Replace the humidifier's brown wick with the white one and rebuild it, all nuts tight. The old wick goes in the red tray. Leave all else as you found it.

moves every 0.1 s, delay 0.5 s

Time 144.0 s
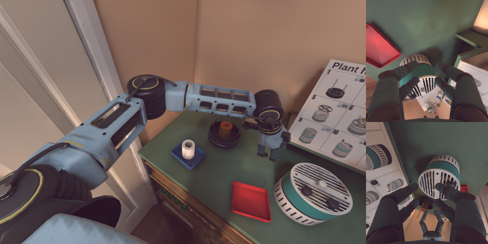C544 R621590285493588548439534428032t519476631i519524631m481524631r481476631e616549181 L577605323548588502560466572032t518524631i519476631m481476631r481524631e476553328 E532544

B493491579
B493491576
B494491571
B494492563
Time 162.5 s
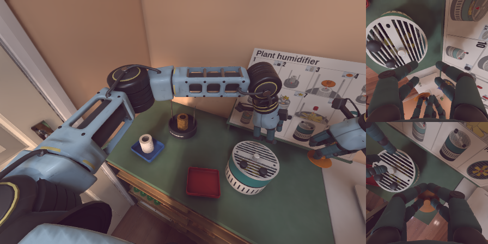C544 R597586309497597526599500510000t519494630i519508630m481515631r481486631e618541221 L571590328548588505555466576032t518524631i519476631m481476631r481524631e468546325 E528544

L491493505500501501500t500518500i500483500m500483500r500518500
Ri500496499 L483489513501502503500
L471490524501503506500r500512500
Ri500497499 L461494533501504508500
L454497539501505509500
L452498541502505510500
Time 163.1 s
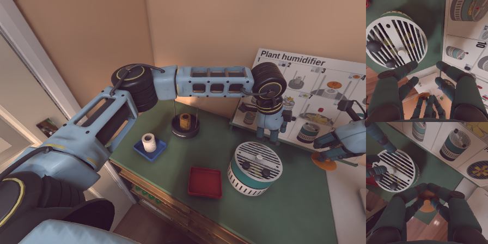C544 R597586307498597526600500509000t519494630i519507630m481515631r481486631e617541220 L572590327548588504556466575038t518527631i519473631m481473631r481527631e469546325 E529544

L451499541502505510500m500499500
L451499541502505511500
L451499541501506511500
L452499541501506511500
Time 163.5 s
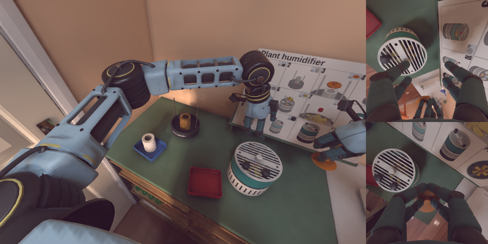C544 R597586308498597526600500509000t519494630i519507631m481515631r481486631e617541220 L562587336542591503561469573066t518542631i519459631m481460631r481541631e464545327 E529544

L452500541501506510500
L452500541501505510500
L451499541501505510500
L451499541500506511500
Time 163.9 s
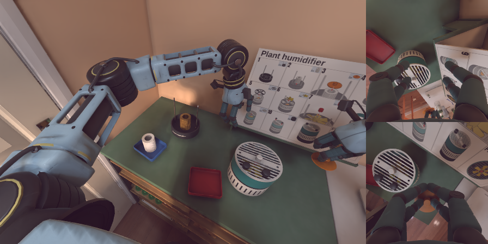C544 R598586307498597526600500509000t519494630i519507631m481515631r481486631e618541219 L545587350531595503569475568066t518542631i519459631m481459631r481541631e455545328 E529544

L451500541500506511500
L452501541500506511500
L453504540501505510500
L455509538501505510500
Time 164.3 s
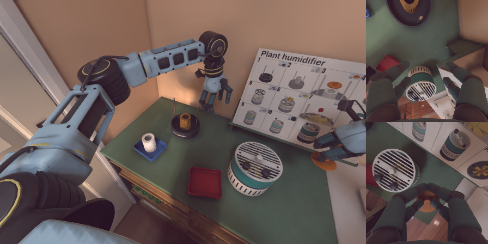C544 R598586307498597526600500509000t519494630i519507631m481515631r481486631e618541219 L529587364520598502576483563066t518542631i519459631m481459631r481541631e450544328 E529544

L466519527501504508500
L480525516
L491521506
hold
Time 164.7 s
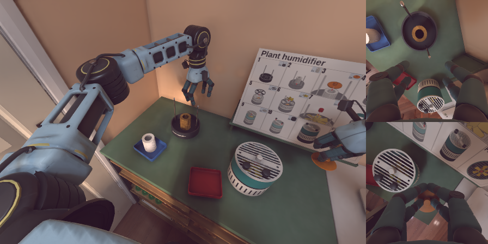C544 R598586307498597526600500509000t519494630i519507631m481515631r481486631e618541219 L512587379508600500582493557066t518542631i519459631m481459631r481541631e450544328 E529544

hold
hold
hold
hold
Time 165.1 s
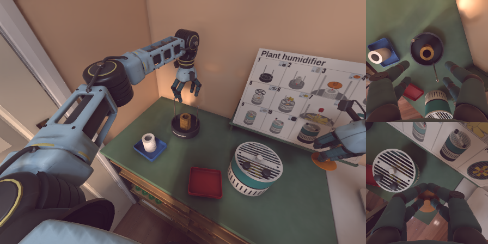C544 R598586307498597526600500509000t519494630i519507631m481515631r481486631e618541219 L501593388501600500585500553066t518542631i519459631m481459631r481541631e452545328 E529544

hold
hold
hold
L500500497
hold
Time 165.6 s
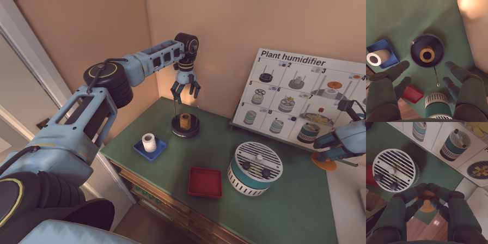C544 R598586307498597526600500509000t519494630i519507631m481515631r481486631e618541219 L500595388500600500585500553066t518542631i519459631m481459631r481541631e452546328 E529544

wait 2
L500512499
L500526499
L500538499
L499543499
L499544499
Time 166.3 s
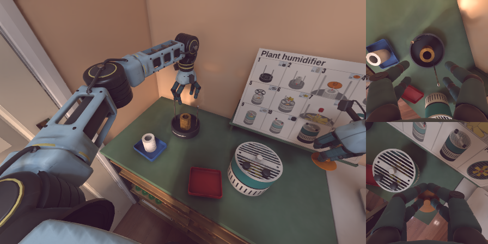C544 R598586307498597525600500509000t519494630i519507631m481515631r481486631e618541219 L501595388500600500585500553066t518542631i519459631m481459631r481541631e452546328 E529544

L499544498
L499544498
L499542498
L499535499500500500500
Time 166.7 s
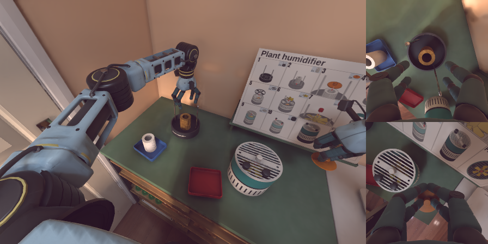C544 R598586307498597526600500509000t519494630i519507631m481515631r481486631e618541219 L501604388500600500585500553066t518542631i519459631m481459631r481541631e452550329 E529544

L500525499
L500514498
hold
L499501498
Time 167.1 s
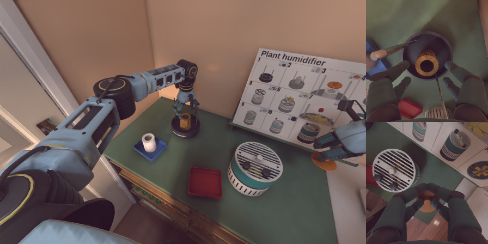C544 R597586307498597526600500509000t519494630i519507631m481515631r481486631e618541219 L501620388500600500585500553066t518542631i519459631m481459631r481541631e452556329 E529544

hold
hold
Lt500495500i500506500m500506500r500494500
Lt500489500i500512500m500512500r500488500
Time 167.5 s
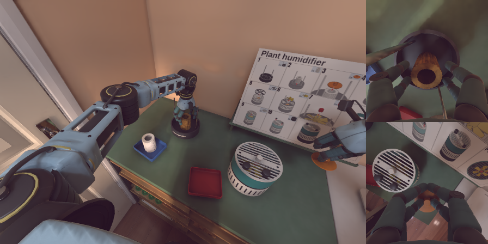C544 R597586307498597525600500509000t519494630i519507631m481515631r481486631e618541219 L501629388500600500585500553066t518542631i519459631m481459631r481541631e454561328 E529544

Lt500488500i500512500r500488500
Lt500488500i500512500m500512500r500488500
Lt500498499i500504499m500504499r500496499
Lt500494498i500511498m500509498r500491498
Lt500489497i500518495m500516495r500485496
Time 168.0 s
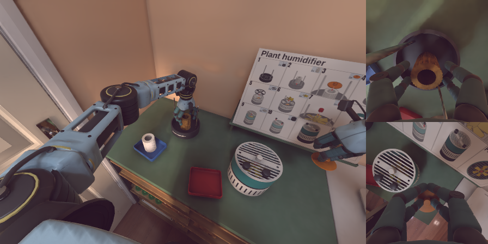C544 R598586307498597525600500509000t519494630i519507631m481515631r481486631e618541219 L501629388500600500585500553061t518539631i519461631m481461631r481539631e454561328 E529544

Lt500487497i500521495m500519495r500482496
L499497498m500517495
L499490498r500483496
Rt500501499 L499480499
L499466499m500516496
L499455499
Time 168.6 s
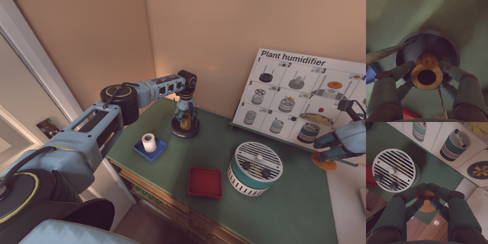C544 R597586307498597525600500509000t519494630i519507631m481515631r481486631e618541219 L501629388500600500585500553043t518530631i519470631m481472631r481528631e454561328 E529544

L499448498
L499446498
L500446498
L500447498
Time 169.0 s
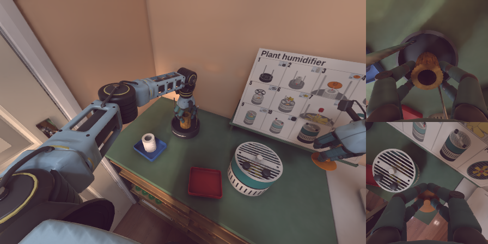C544 R597586307498597525600500509000t519494630i519507630m481515631r481486631e618541219 L501625388500600500585500553043t519530631i519471631m481472630r481528631e453560328 E529544

Rt500502500 L500455498
Rt500503500i500496499 L499464498
Rt500503499 L499478498
hold
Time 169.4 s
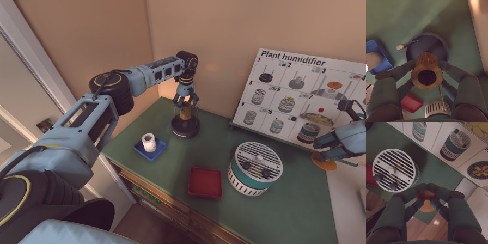C544 R598586307498597525600500509000t519494630i519507630m481515631r481486631e618541219 L501608388500600500585500553043t519530631i519471631m481472630r481528631e451553329 E529544

hold
hold
Rt500502499i500497498 E498502
E486517
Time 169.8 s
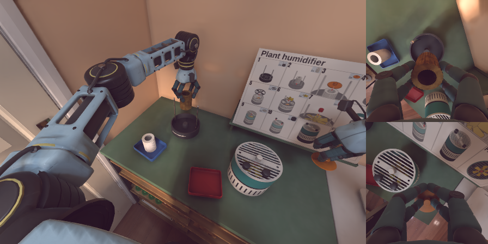C544 R598586307498597525600500509000t519494631i519507631m481515631r481486631e618541219 L501593388500600500585500553043t519530631i519471631m481472630r481528631e453546328 E529544

E467543
E449565
E446569
Ri500497499 E460551
hold
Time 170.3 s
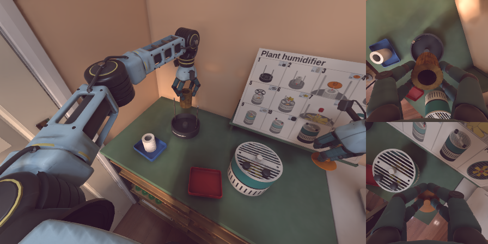C545 R597586308498597525600500509000t519494630i519507631m481515631r481486631e618541219 L501591388500600500584500554043t519530631i519471631m481472630r481528631e453545328 E529544

hold
hold
hold
hold
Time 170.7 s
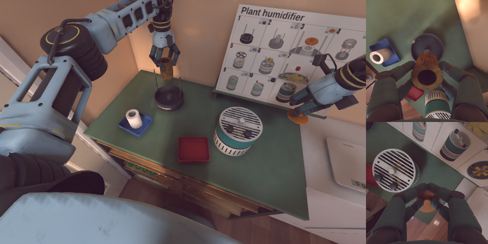C557 R583582326494597525597500525000t519494630i519507630m481515631r481486631e618537242 L474587389500600500575500567043t519530631i519471631m481472630r481528631e437541322 E519556

hold
L506504486e490498498
L513510473
L520516458
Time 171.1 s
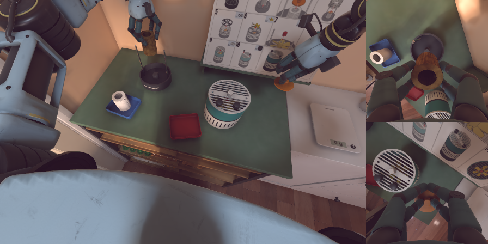C562 R576580333492597524594500533000t519494630i519507630m481515631r481486631e616535253 L462585389500600500569500572043t519530631i519471631m481472630r481528631e431539319 E515562

L524519449
L527521444
L528522442
L529522442
L529523442
L529522443
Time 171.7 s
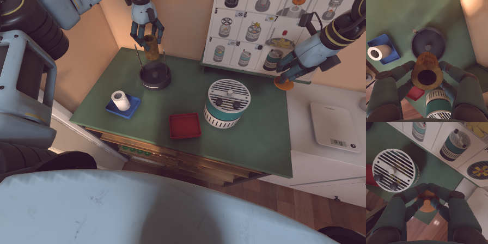C562 R576580333492597524594500533000t519494630i519507630m481515631r481486631e616535253 L466588382499600500569500572043t519530631i519471631m481472630r481528631e424539317 E515562

L528522443
L528522443
L529523443
L529523442
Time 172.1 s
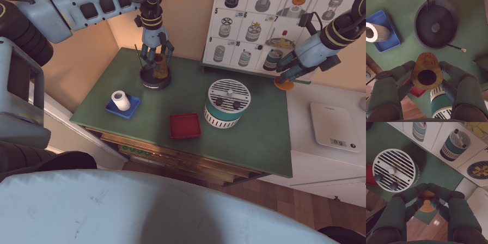C562 R576580334492597524594500533000t519494630i519507630m481515631r481486631e616535253 L476596363499600501569500572043t519530631i519471631m481472630r481528631e416541315 E515562

L528522444
L525519450
L520516459
L512510474
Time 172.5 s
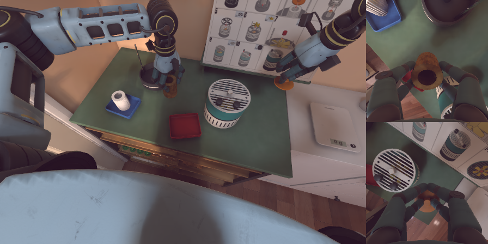C562 R576580334492597524594500533000t519494630i519507630m481515631r481486631e616535253 L486604344500600501569500572043t519530631i519471631m481472630r481528631e415544315 E515562

L505504486
hold
hold
hold
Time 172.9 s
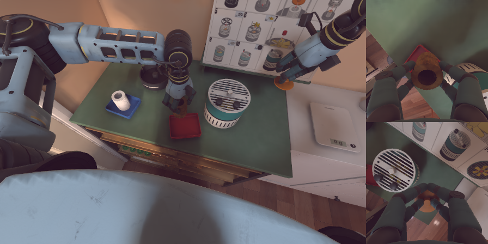C562 R576580334492597524594500533000t519494630i519507630m481515631r481486631e616535253 L496611325499600500569500572043t519530631i519471631m481472630r481528631e420547317 E515562

hold
L500500500
Li501520494m501516496r501483495
hold
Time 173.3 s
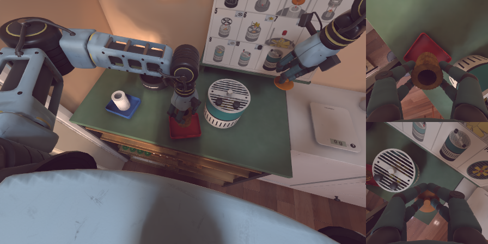C562 R576580334492597524594500533000t519494630i519507630m481515631r481486631e616535253 L499614318500600500569500572043t519530631i519471631m481472630r481528631e423549318 E515562

hold
hold
hold
hold
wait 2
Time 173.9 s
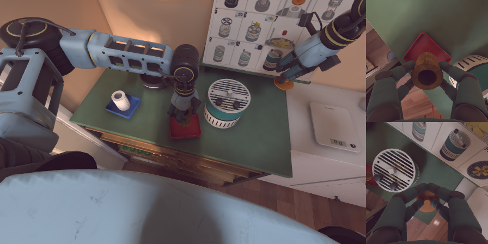C562 R576580334492597524594500533000t519494630i519507630m481515631r481486631e616535253 L499614319500600500569500572042t519530631i519471631m481473630r481528631e423549318 E515562

L499510500
L499520500e503507500
Re499500502 L499526500e503508500
L499525499
L499520498
L499513499i501520494m501515496r501483495
L499507499
Li501520494m501515496r501483495
Li501520494m501515496r501483495
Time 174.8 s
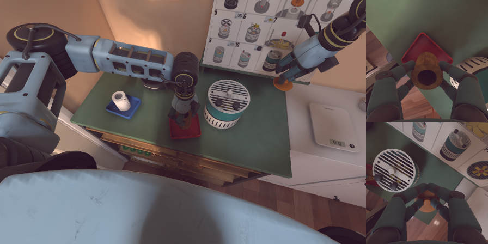C562 R575581334492597524594500533000t519494630i519507630m481515631r481486631e616535253 L499621319500600500569501572042t519530631i519471631m481473630r481528631e424552318 E515562

Li501520494m501515496r501483495
Li501520494m501515496r501483495
Lt500491498i501515496m501512497r501487496
Lt500497499i500505499m500504499r500496499
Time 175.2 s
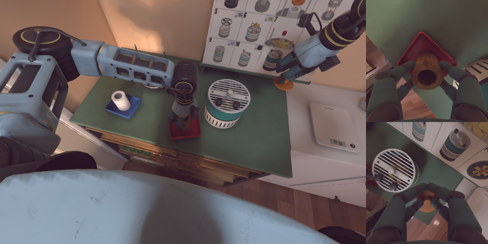C562 R576580334492597524594500533000t519494630i519507630m481515631r481486631e616535253 L499625319500600500569500572042t519530631i519471631m481472630r481528631e425553318 E515562

Lt500501500i500499500m500499500r500501500
Lt500503500i500497500m500497500r500503500
Lt500505500i500495500m500495500r500505500
Lt500512500i500488500m500486500r500513500
Lt500510500i500490500m500488500
Lt500505500i500494500m500492500r500508500
Lr500503500
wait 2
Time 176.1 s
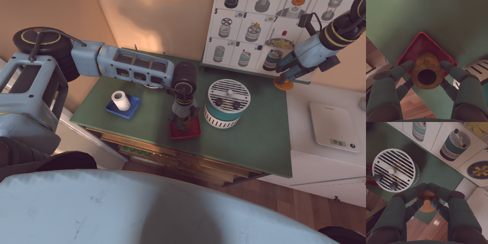C562 R576580334492597524594500533000t519494630i519507630m481515631r481486631e616535253 L499626319500600500569500572049t519533631i519467631m481469631r481531630e424553318 E515562

hold
L499485499
L496471501
L481465507
L463471513500501500500
L448481519
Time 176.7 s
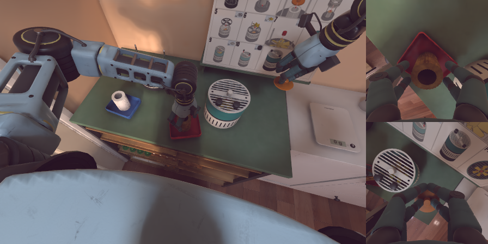C562 R576580334492597524594500533000t519494630i519507630m481515631r481486631e616535253 L499626319500600500569500572067t519542631i519459631m481458631r481542631e424553318 E515562

L440489521
L437495523
L436497523
L436497523
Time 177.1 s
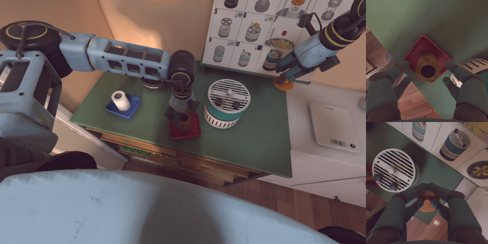C562 R575580334492597524594500533000t519494630i519507630m481515631r481486631e616535253 L496617320500600500569500572067t519542631i519459631m481458631r481542631e421550317 E515562

L436496523
L436496523
L436496523
L436497523
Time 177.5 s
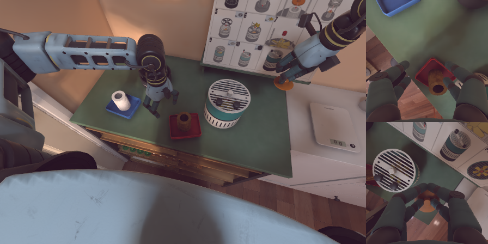C562 R576580334492597524594500533000t519494630i519507630m481515631r481486631e617535253 L476613328501600500570499572067t519542631i519459631m481458631r481542631e405548309 E515562

L437497523
L444497520501500501500
L454497516
L471498510
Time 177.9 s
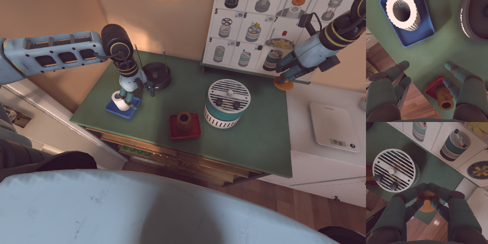C562 R576580334492597524594500533000t519494630i519507630m481515631r481486631e617535253 L454612336501600500570500572067t519542631i519459631m481458631r481542631e390548297 E515562

hold
hold
hold
hold
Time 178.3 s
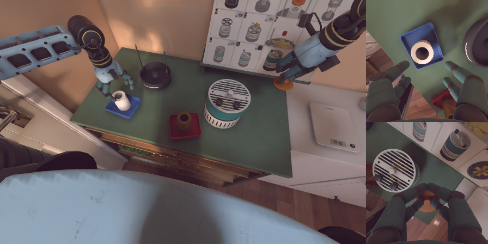C562 R576580334492597524594500533000t519494630i519507630m481515631r481486631e617535253 L434611344501600500570499572067t519542631i519459631m481458631r481542631e383548287 E515562

hold
hold
hold
hold
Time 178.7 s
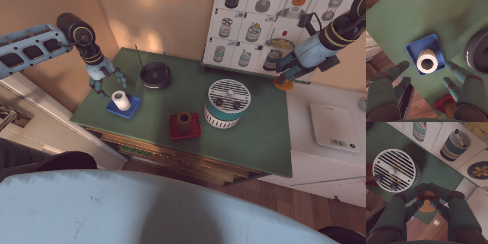C562 R576580334492597524594500533000t519494630i519507630m481515631r481486631e617535253 L428610346500600500570500572067t519542631i519459631m481458631r481542631e382548285 E515562

L501499499
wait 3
L501511498
L502523498500499500500
L502533498
L501534499e504503508
L500528499
L500520499
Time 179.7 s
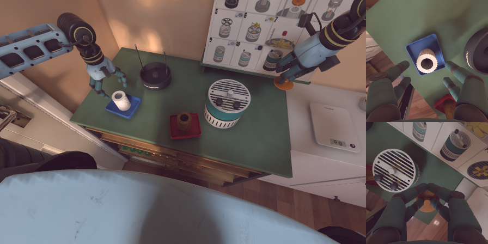C562 R576580334492597524594500533000t519494630i519507630m481515631r481486631e617535253 L428610346500600500570500572067t519542631i519459631m481458631r481542631e382548285 E515562

L500511498
hold
hold
hold
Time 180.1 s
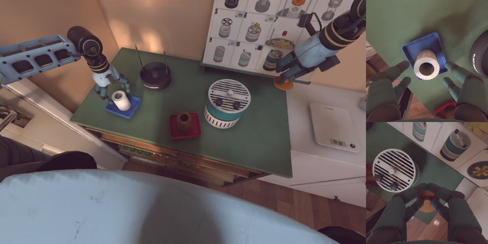C562 R576580334492597524594500533000t519494630i519507630m481515631r481486631e617535253 L429620346500600500569500572067t519542631i519459631m481458631r481542631e383550286 E515562

Lt500493500i500506500m500507500r500493500
Lt500487500i500512500m500513500r500487500
Lt500488500i500512500m500513500r500487500
Lt500488500i500512500m500512500r500488500
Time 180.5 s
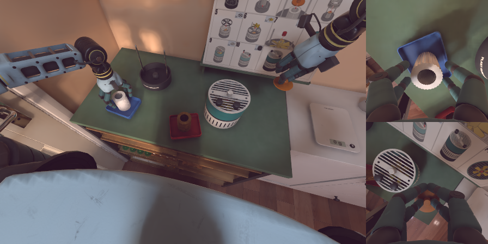C562 R576580334492597524594500533000t519494630i519507630m481515631r481486631e617535253 L429626346500600500569500572067t519542631i519459631m481458631r481542631e383550287 E515562

Lt500498500i500504500m500503500r500497500
Lt500495499i500510498m500509498r500491498
Lt500490498i500518496m500517496r500484496
Lt500488497i500520495m500519495r500482495
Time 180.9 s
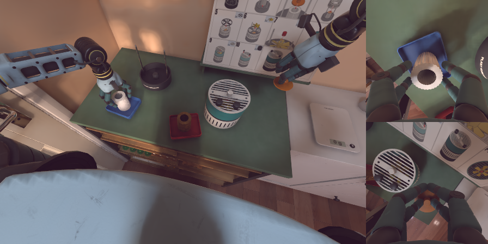C562 R576580334492597524594500533000t519494630i519507630m481515631r481486631e617535253 L429626346500600500569500572051t519533631i519466631m481466631r481534631e383550287 E515562

L500498499i500518495
L500492499m500517495
L500484499
L500473499
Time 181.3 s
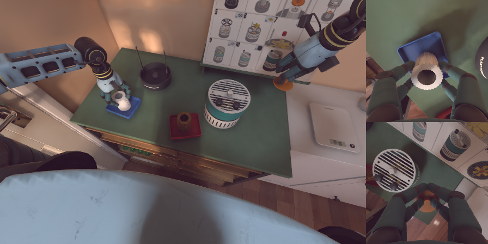C562 R576580334492597524594500533000t519494630i519507630m481515631r481486631e617535253 L429626346500600500569500572042t519529631i519471631m481471631r481528631e383550287 E515562

L501466498
L501466498
L500472499
L500482499
hold
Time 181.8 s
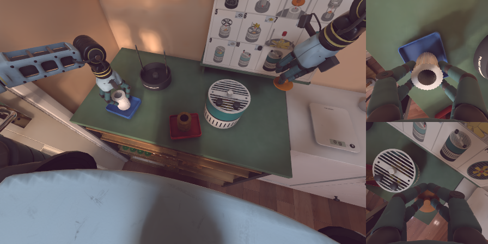C562 R576580334492597524594500533000t519494630i519507630m481515631r481486631e617535253 L429624346500600500569500572040t519528631i519471631m481473631r481528631e383550286 E515562

hold
hold
L508494509
L517488520
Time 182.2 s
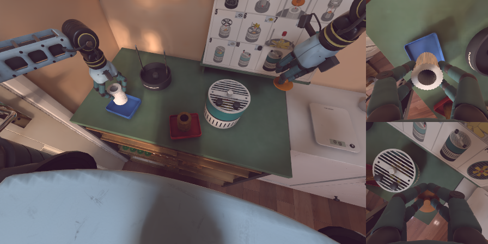C562 R576580334492597524594500533000t519494630i519507630m481515631r481486631e617535253 L429613346500600501569499572040t519528631i519471631m481473631r481528631e382548285 E515562

Re499499501 L528482533e526492538
L534478541
L537475545500500501500
L537474546
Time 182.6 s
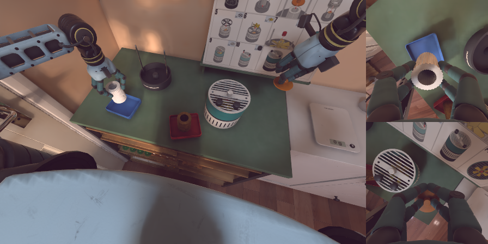C562 R576580334492597524594500533000t519494630i519507630m481515631r481486631e617535253 L429611346500600500569500572040t519528631i519471631m481473631r481528631e382548285 E515562

L538474545
L537474545
L538474545
L537475545
